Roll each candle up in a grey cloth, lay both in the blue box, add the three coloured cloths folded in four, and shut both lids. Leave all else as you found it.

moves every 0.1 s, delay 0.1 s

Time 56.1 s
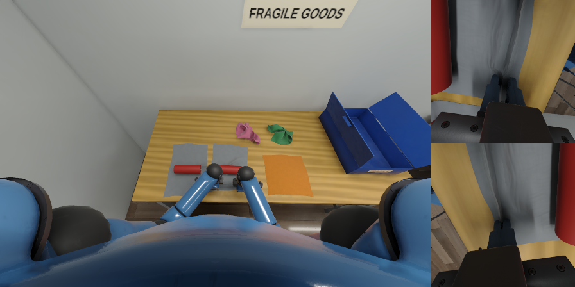C558 R534717306500600500507500600002e558652230 L498717308500600500494500400016e449653246 E500558

L500503500500500500493
L499503500500500500493
hold
hold
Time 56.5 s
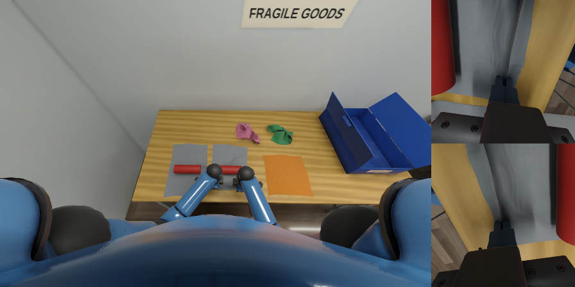C558 R534717306500600500507500600002e558652230 L498717308500600500494500400004e448653246 E500558

hold
hold
hold
L500504500
hold
L499503500
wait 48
R501498501500500500500 L499500501
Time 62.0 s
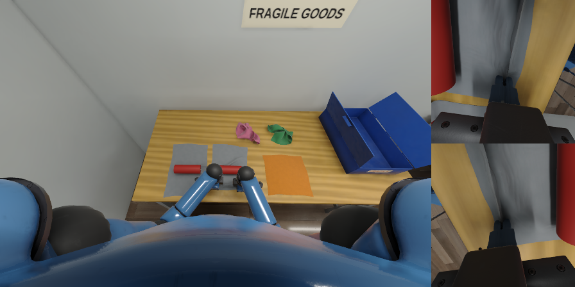C558 R534717306500600500507500600002e558652230 L498717308500600500494500400003e448653246 E500558

R501493502 L499495502500501501500
R500488504500501500500 L500489504500501501495
R500485506 L500484506500501500500
R500483506 L500483507500501500500
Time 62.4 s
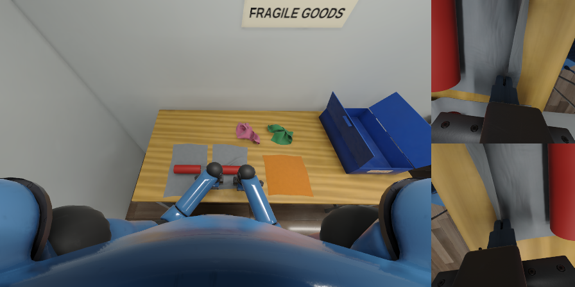C558 R534713307500600500507500600002e558652230 L498714309500600500493500400002e449653246 E500558

R501483507 L500483507
R501485508 L501484508
R501485509499500500500 L501485509499500500500
R501486510498500500500 L501486510498500500500
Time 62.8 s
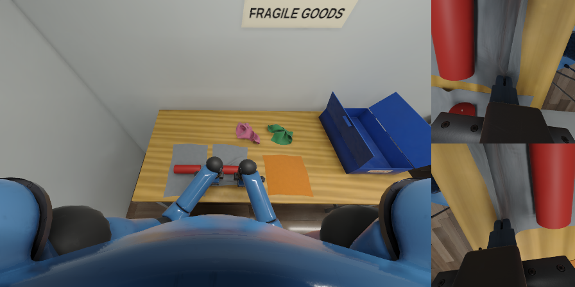C558 R535706310500600500508500600002e557653233 L498706313500600500492499400002e450653249 E500558

R501487512497500500500 L501487512497500500500
R501488513497500500500 L501489512497500501500
R501489513497500500500 L501489513497500501500
R501491513497500500500 L501490514497500501500
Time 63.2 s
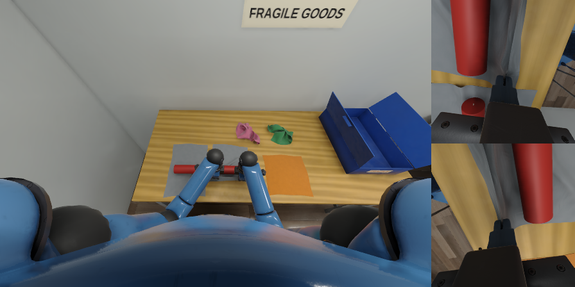C558 R535700315500600496507504600002e555653240 L499701318499600495492495400002e454652254 E500558

R501493514496500501500 L501492514496500500500
R501493515495500501500 L501493515495500500500
R501494515495500500500 L501494515495500500500
R501496513496500500500 L501496513497500501500
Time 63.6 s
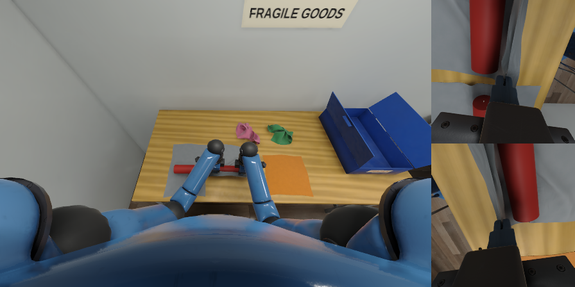C558 R535697322499599489507511599002e552653249 L499697324499599489492489401002e458651262 E500558

R501498509 L501498508498500501500
L500499503
R500499500
L500499499
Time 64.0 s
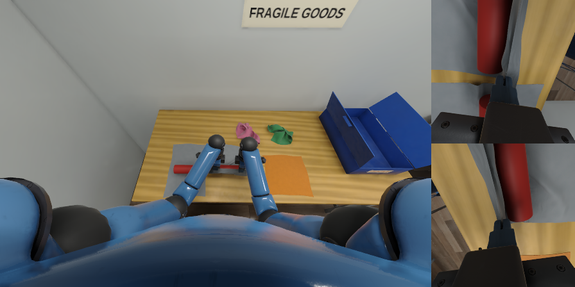C558 R536696324499599487507513599002e551653255 L499697327498599486492486401002e460649267 E500558

hold
hold
R500500500499500500500 L500500501
hold
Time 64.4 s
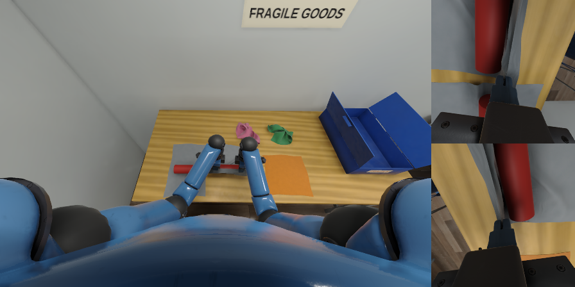C558 R536696325499599487507513599002e551653255 L500696327498599486492486401002e460649267 E500558

hold
hold
hold
R500500503 L500500502
R500501506 L501500505
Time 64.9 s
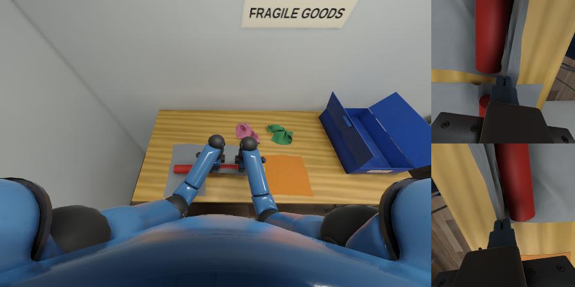C558 R536696325499599486507514599002e551653256 L500696328498599486492486401002e460649267 E500558

R501501509 L501500509499499499500
R501501511 L501501511
R500502512499499500500 L501501511
R500503512 L501502510499499500500
